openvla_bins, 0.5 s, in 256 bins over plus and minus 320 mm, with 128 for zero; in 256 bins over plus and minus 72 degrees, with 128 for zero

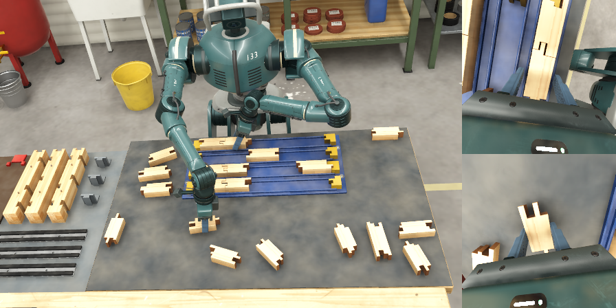R -87 230 1701, -2 74 67, -9 -67 74, 43. L 20 -51 1959, -30 68 67, 6 -69 72, 59. Base. Camera 1332, -12 -72 -68

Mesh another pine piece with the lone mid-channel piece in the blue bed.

127 120 120 128 128 128 78 130 122 117 128 125 125 137 128 128 128
